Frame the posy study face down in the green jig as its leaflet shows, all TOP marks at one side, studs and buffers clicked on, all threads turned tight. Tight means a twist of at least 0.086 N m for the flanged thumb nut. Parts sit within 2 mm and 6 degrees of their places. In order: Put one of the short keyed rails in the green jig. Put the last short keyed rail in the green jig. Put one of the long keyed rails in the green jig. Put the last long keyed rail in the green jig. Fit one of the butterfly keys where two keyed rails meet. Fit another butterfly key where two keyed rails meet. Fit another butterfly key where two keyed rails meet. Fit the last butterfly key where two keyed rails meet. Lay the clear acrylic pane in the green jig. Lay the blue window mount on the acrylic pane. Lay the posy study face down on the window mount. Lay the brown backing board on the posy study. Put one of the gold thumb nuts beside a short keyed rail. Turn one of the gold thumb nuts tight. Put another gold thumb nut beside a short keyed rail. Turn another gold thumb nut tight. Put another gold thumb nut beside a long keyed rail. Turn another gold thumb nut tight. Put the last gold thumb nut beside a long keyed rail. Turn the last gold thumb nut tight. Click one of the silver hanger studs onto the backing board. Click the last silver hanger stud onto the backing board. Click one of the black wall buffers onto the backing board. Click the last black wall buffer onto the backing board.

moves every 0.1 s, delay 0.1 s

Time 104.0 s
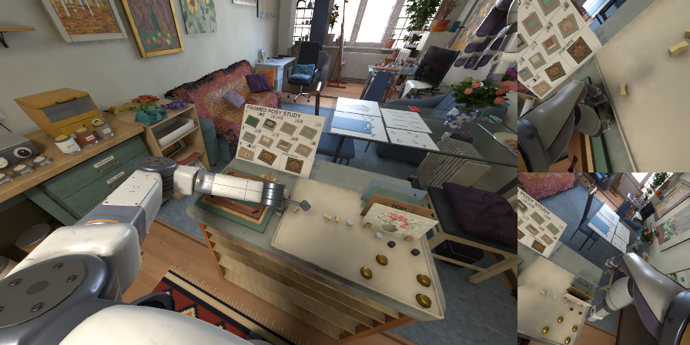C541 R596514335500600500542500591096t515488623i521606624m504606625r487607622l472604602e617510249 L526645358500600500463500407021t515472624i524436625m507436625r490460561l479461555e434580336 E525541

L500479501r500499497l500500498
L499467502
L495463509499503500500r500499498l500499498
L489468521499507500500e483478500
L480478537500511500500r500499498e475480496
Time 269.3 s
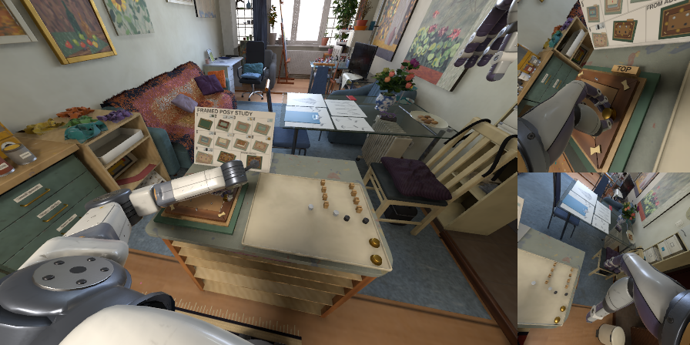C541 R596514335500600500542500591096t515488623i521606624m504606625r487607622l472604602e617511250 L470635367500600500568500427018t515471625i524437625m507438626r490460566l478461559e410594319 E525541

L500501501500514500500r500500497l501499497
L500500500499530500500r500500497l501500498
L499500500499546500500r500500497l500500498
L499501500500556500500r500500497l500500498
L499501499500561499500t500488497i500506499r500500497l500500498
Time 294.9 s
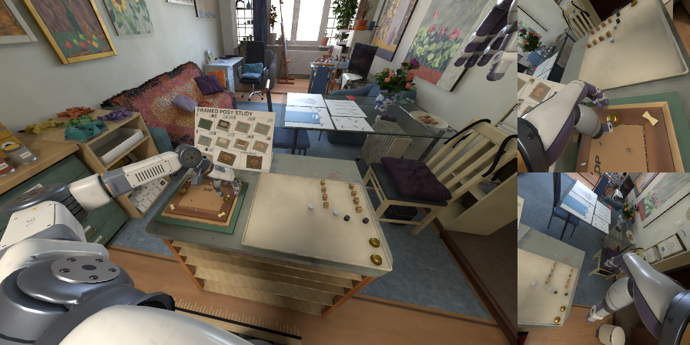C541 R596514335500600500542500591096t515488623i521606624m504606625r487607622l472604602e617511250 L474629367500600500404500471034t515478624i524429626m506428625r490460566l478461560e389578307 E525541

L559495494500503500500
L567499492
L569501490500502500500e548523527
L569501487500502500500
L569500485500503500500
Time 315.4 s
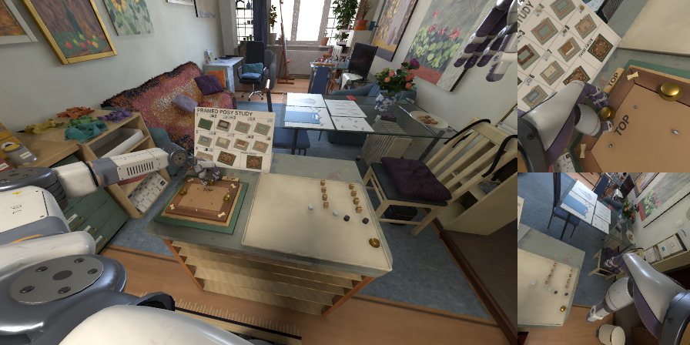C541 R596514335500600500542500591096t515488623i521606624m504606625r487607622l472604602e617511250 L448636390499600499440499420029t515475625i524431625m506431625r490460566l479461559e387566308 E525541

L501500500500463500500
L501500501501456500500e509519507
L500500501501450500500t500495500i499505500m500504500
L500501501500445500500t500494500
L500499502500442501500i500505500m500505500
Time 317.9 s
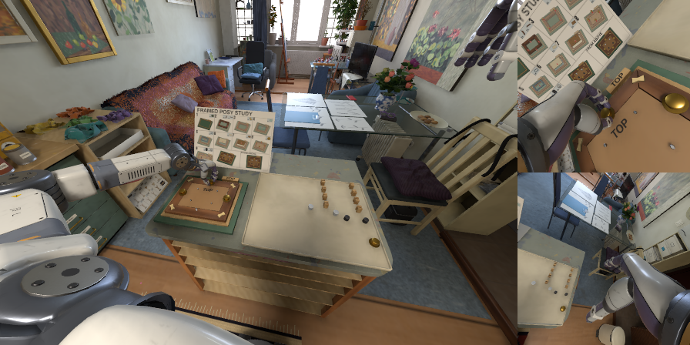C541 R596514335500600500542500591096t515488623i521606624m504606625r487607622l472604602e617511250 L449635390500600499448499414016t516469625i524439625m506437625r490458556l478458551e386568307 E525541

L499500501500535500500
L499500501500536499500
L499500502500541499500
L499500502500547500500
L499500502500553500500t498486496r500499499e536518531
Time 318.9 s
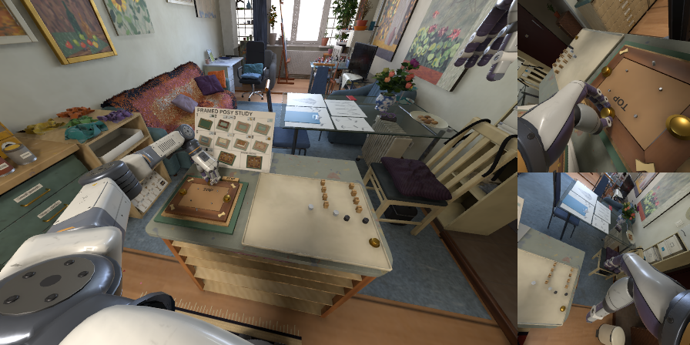C541 R596514335500600500542500591096t515488623i521606624m504606625r487607622l472604602e617511250 L448636390500600500414500550016t515468625i524439625m506436625r490457556l478458551e411578327 E525541

L501500501500506500500t500502500i500498500m500498500
L501500501t500504500i500496500m500496500
Lt499506500i500493500m500493500r500501502l500501501
Li500493500m500495500r500501504l500502504
Li500497500m500499500r500502507l501503504
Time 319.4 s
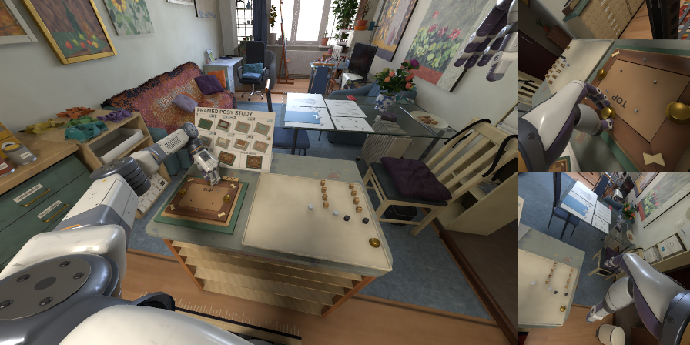C541 R596514335500600500542500591096t515488623i521606624m504606625r487607622l472604602e617511250 L449636390500600500419500558027t515474625i524433626m506431625r490458557l478459551e416577330 E525541

Ll501501505
L500500500500494500500t500500499r500500502
L500500500500480500500r500500502l500500503
L499501500500465500500r500500502
L499500499500451500500r500501503l500500502e451494468
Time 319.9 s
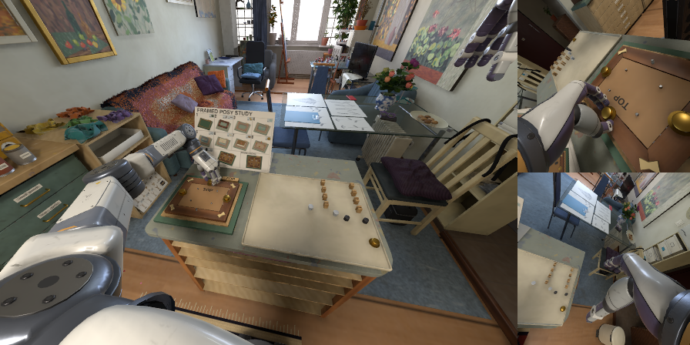C541 R596514335500600500542500591096t515488623i521606624m504606625r487607622l472604602e617511250 L448636390500600500410500543029t515475624i524431626m506431625r490459563l478461558e413578328 E525541

L499499499500444500500r500500502
L499499498500444500500l501500501
L501499499501448499500r500500501
L502499499501455499500
L502499500501461499500
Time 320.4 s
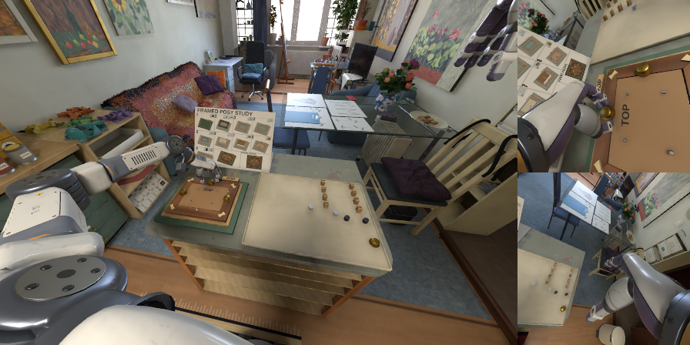C541 R596514335500600500542500591096t515488623i521606624m504606625r487607622l472604602e617511250 L448636390499600499411499454029t515476624i524431626m506431625r490460566l479461559e391572312 E525541

L500500500501465499500
L500501499501466500500
L501500499500466500500
L501500500500465500500
L501500501500463500500e503509502
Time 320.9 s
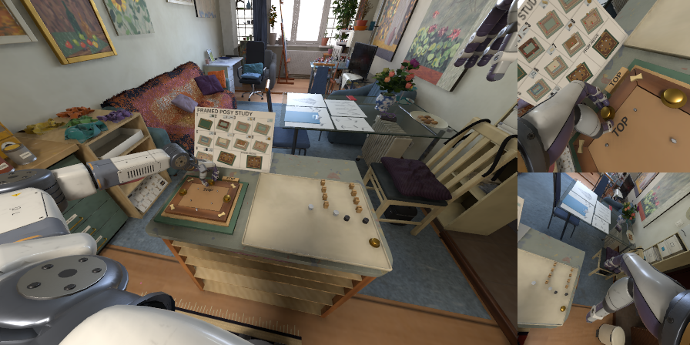C541 R596514335500600500542500591096t515488623i521606624m504606625r487607622l472604602e617511250 L449636390500600499454499411029t515476624i524431626m506431625r490460566l479461559e386567307 E525541

L501500501500457500500e509523505
L500500501500451500500t500497500i500505500m500504500
L500500501500445500500t500496500i500506500m500505500
L500499501501442501500i500506500m500505500
L500500500500448501500t500496501i500506500m500500499
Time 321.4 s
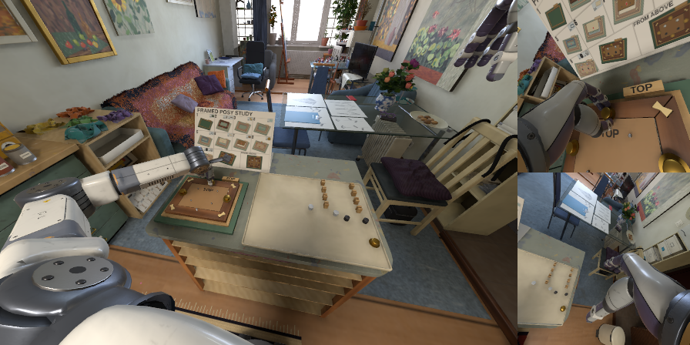C541 R596514335500600500542500591096t515488623i521606624m504606625r487607622l472604602e617511250 L449636390501600499525499403024t515473624i524435626m506434626r490460566l479461559e392577311 E525541

L501500500499457501500t500497500i500506500m500498500
L501501499499473501500t500496500i499502499
L500501499499488501500t500496499i499503499m500502500
Lt501491498i498506498m500505499r500500498l500500498
Lt502487496i498509497m500508498r500500497
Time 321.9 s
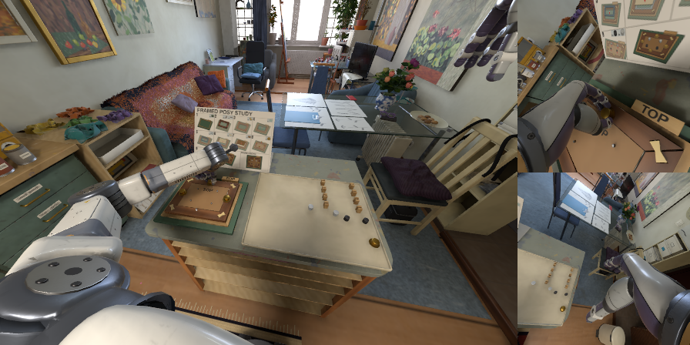C541 R596514335500600500542500591096t515488623i521606624m504606625r487607622l472604602e617511250 L449636390500600500577500436018t515470625i524438626m506435625r490460566l479461559e405587319 E525541

Lt502487496i498510497m500506498r500500497l501500497
L500500499499506500500t501486496i498510497m500506498r500500497
L500500499500519500500r500500497l501499497
L499501499500534500500r500500497
L499501499500548500500r500500497l500500498
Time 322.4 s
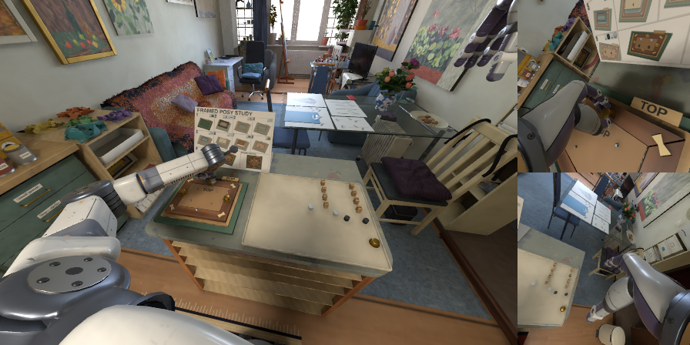C541 R596515335500600500542500591096t515488623i521606624m504606625r487607622l472604602e617511250 L449636390500600500565500424016t515469624i524439626m506437625r490460561l479460555e403586318 E525541

L499501499499555500500r500499497l500500498
L499501499499555500500
L499501499500552499500e478470484
L498501499500546499500r500499498l500499498
L498501500500540499500
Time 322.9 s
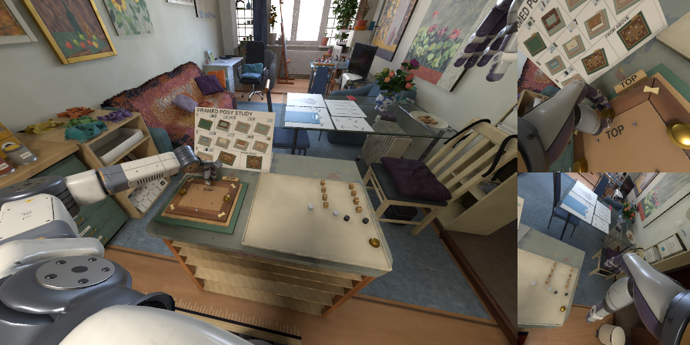C541 R596514335500600500542500591096t515488623i521606624m504606625r487607622l472604602e617511250 L449636390499600499480499402016t515469624i524439626m506437625r490459558l479460553e388573308 E525541

L498501500500537499500
L499501500500536499500i499509497r499499499l500499499
L499501501500536500500
L499501501500536500500
L499501501500539499500
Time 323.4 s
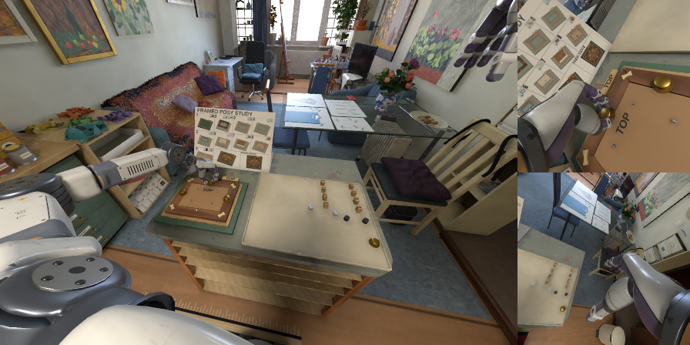C541 R596514335500600500542500591096t515488623i521606624m504606625r487607622l472604602e617511250 L449636390499600499425499434016t515469624i524440626m506437625r490458556l478458551e387571307 E525541

L499501501500545499500
L499501502500550500500
L499501502500555500500
L500501502500558500500e551509540
L500501501499552499500
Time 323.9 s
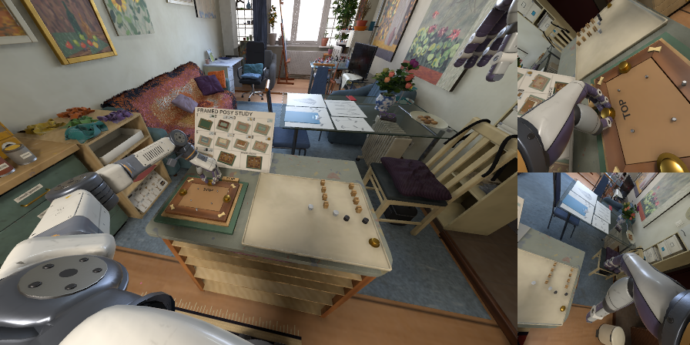C541 R596514335500600500542500591096t515488623i521606624m504606625r487607622l472604602e617511250 L448636390500600500401500512016t515469624i524439626m506437625r490458556l478458551e400580318 E525541

L500501502499542500500t501489497i498507498m500504498r500499500
L501500501500526500500t500496499i499503499m500502499
Lt500501500i500499500m500499500r500501500
Lt499503500i500497500m500497500r500501500
Lt499505500i500495500m500495500
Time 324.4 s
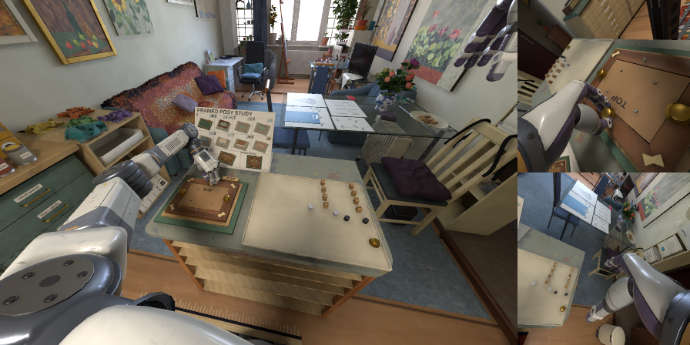C541 R596514335500600500542500591096t515488623i521606624m504606625r487607622l472604602e617511250 L448636390500600500419500558017t516470625i524438626m506437625r490458556l478458551e416580330 E525541

Lt499506499i500492499m500494500r500502502l500500503
Lt500503500i500494500m500497501r500501506l500501503
Lt500501500i499497500m500499500r500501505l501502506
L499500500500499500500i499500500l501501503
L499500500500488500500r500500502e486498493
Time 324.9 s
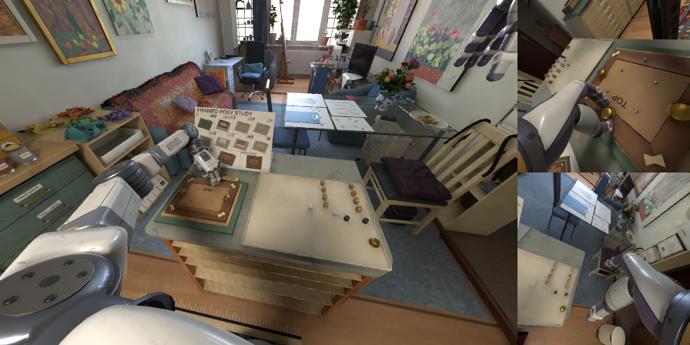C541 R596514335500600500542500591096t515488623i521606624m504606625r487607622l472604602e617511250 L449636390500600500419500558030t515476624i524430626m506431625r490460561l478460554e417580330 E525541

L499501500500473500500i500501500r500500502l500500502
L499501499500457500500r500500502
L499500499500447500500r500500502
L500498499500443500500r500500502l500500502e450485462
L501498499501445499500r500500502
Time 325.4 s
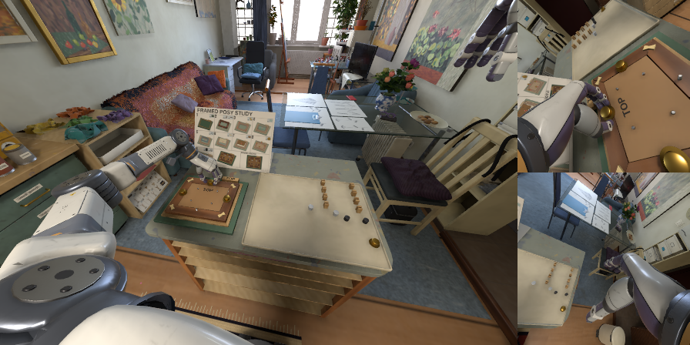C541 R596514335500600500542500591096t515488623i521606624m504606625r487607622l472604602e617511250 L448636390498600499400498498029t515475624i524431626m506431625r490460564l478460558e402579320 E525541

L501499499501451499500
L501499499501458499500r500500501l501501501
L501500500501462499500
L501500500501464499500
L501500499500465500500
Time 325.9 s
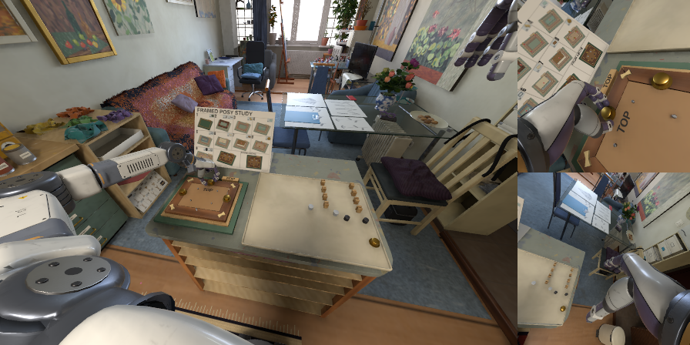C541 R596514335500600500542500591096t515488623i521606624m504606625r487607622l472604602e617511250 L448636390499600499431499428029t515475624i524431626m506431625r490460566l479461560e387570308 E525541

L501500499500464500500
L501500500500463500500e502512499
L501500501500457500500e508526502
L500500501500449500500t500498500i500503500m500502500
L500500501501442501500t500495500i500506500m500504500
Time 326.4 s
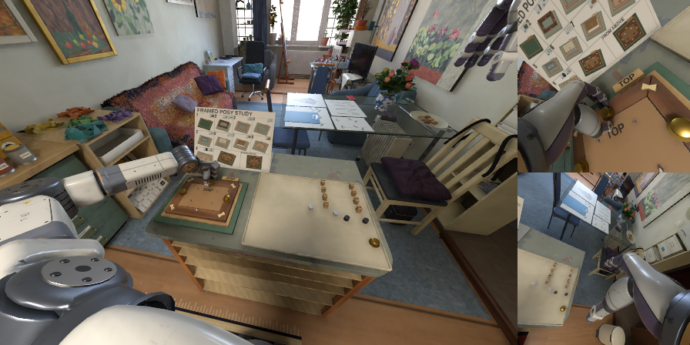C541 R596514335500600500542500591096t515488623i521606624m504606625r487607622l472604602e617511250 L449636390500600499492499400029t515475624i524431626m506431625r490460566l479461560e387573307 E525541

L500500501501440501500i500506500m500504500
L501500501500446501500t500495500i500506500m500504500
L501500500499456501500t500496500i500506499m500504500
L501500500499472501500t500501500i500501500m500504501
L500500499499487501500t501497499i499503499m500501500
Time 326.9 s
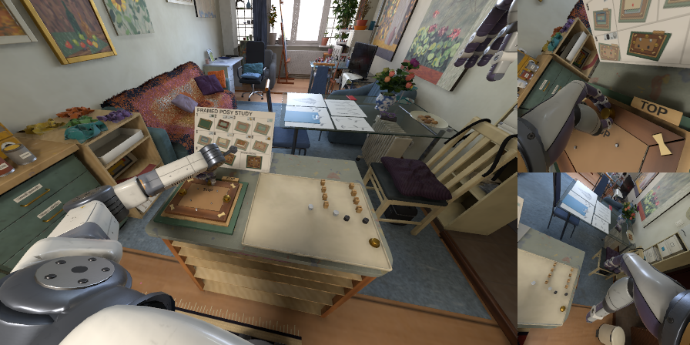C541 R596514335500600500542500591096t515488623i521606624m504606625r487607622l472604602e617511250 L449636390500600500573500431019t515471625i524438626m506436625r490460566l479461560e403589316 E525541

Lt501491497i499505498m500503498r500500498l500500498
Lt501486496i499508498m499505497r500500497l500500497
Lr500500497l501500497
L500500500500504500500t501487497i498508498m500506498r500500497l501499497
L500501499500517500500t501487496m500506497r500500497
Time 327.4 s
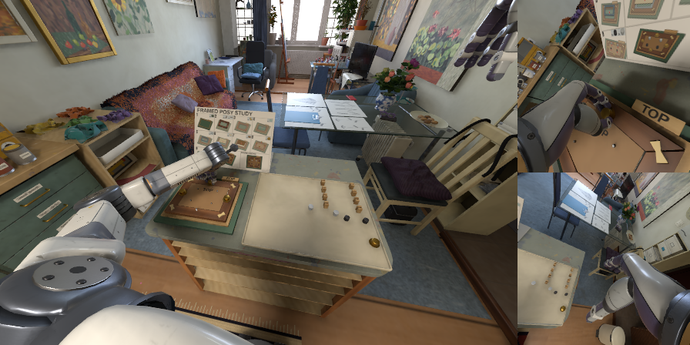C541 R596514335500600500542500591096t515488623i521606624m504606625r487607622l472604602e617511250 L449636390500600500577500436016t515469624i524439626m506437625r490460563l479461557e406591318 E525541

L499501499500532500500r500500497l500500498
L499501499499547500500i499508497r500500497l500500498e463472480
L499501499499556499500
L499501499499558499500m500505498r500499497l500499498
L499501499500556499500
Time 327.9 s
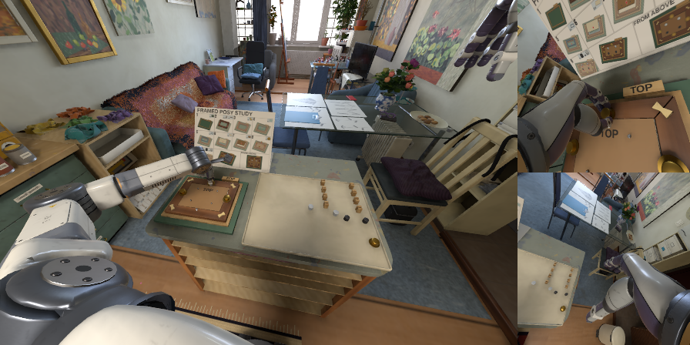C541 R596514335500600500542500591096t515488623i521606624m504606625r487607622l472604602e617511250 L449636390500600499516499401016t515469624i524439626m506437624r490460559l479460554e393581311 E525541

L499501499500549499500e485475490
L499501500500542499500t500487496m500506498r500499499l500499498
L499500500500537499500
L499500501500536499500
L499501501500537499500r499499499
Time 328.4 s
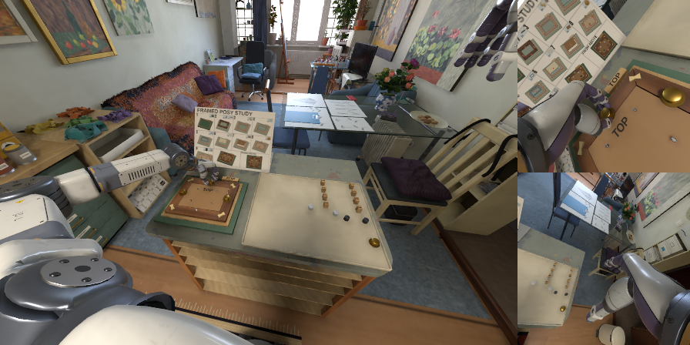C541 R596514335500600500542500591096t515488623i521606624m504606625r487607622l472604602e617511250 L449636390500600499441499419016t515469624i524439626m506437625r490459557l478459551e386571306 E525541

L499500501500537500500
L499500501500540500500
L499501502500546500500
L499501502500552499500
L499501502500556499500
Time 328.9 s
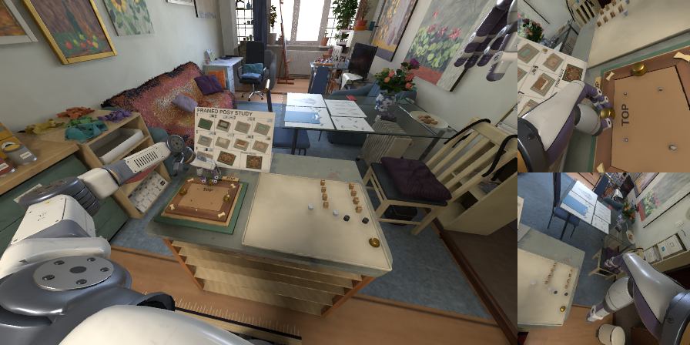C541 R596514335500600500542500591096t515488623i521606624m504606625r487607622l472604602e617511250 L449636390499600500402499479016t515469624i524439626m506437625r490458556l478458551e393578312 E525541

L500501502500556500500e551504540
L501501501500550500500
L501500501499538500500t500492498i499506498m500504498r500499500
L501500501499521500500t500498500i500501500m500501500r500499500
Lt500501500i500498500m500498500r500501500
